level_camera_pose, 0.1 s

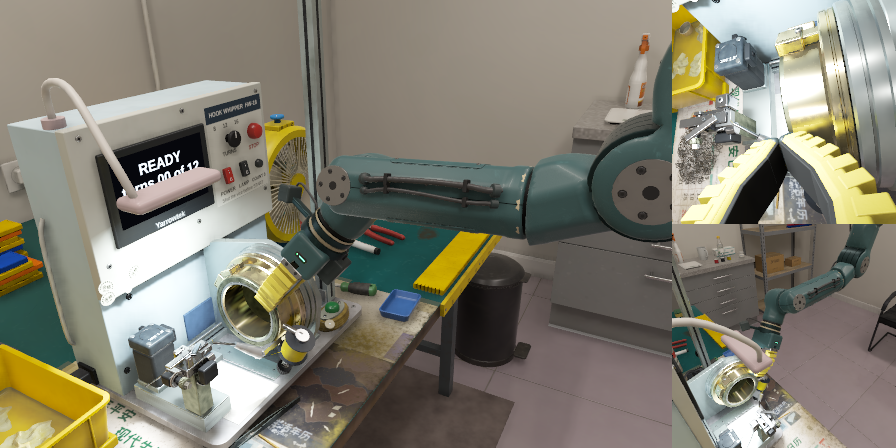R -111 396 639, -64 76 12, 38 17 91, 0. Camera 1336, -2 40 91, 100 4 0
R472599410436576512538517591000

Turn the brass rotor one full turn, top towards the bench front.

R474604408430569518538515591000
